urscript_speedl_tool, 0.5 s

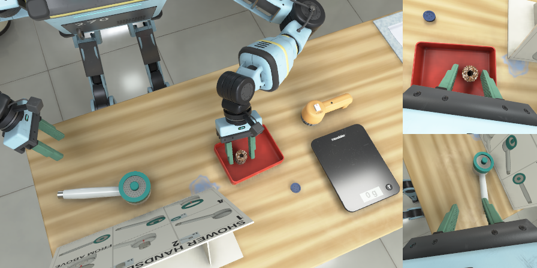R -308 858 336, 55 82 -16, 17 -29 -94, 52. L 146 970 357, 15 83 -53, -96 0 -28, 50. Base. Camera 997, 4 92 40, 100 -4 0

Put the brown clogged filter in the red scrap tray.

speedl(in_tool([0.000, 0.000, 0.000, 0.00, 0.00, 0.00]), a=5) # right
rq_move(134) # right
speedl(in_tool([0.060, 0.025, -0.175, 0.00, 0.00, 0.00]), a=5) # left
rq_move(139) # left
set_base([0.000, 0.000, 0.000])
